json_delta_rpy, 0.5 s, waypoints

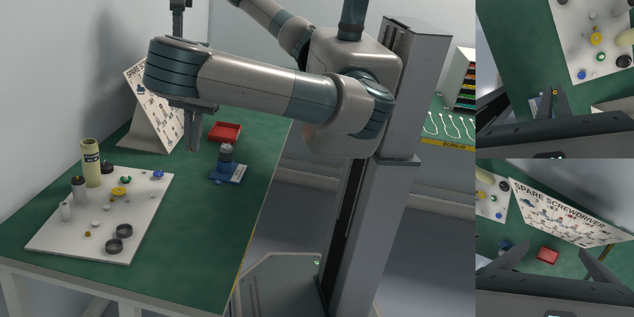R 507 -362 326, 0 0 -100, 0 -100 0, 128. L 445 18 140, 1 0 -100, 93 -37 1, 11. Camera 440 1066 701, -10 -87 -49, -99 7 8

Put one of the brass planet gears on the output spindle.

{"right": {"position": {"x": 0.0, "y": -0.1, "z": 0.0}, "rotation": {"roll": 0.0, "pitch": -0.1, "yaw": 0.0}}, "left": {"position": {"x": -98.1, "y": -76.1, "z": 2.5}, "rotation": {"roll": -0.2, "pitch": 0.7, "yaw": 8.1}, "grip": 0.07}}
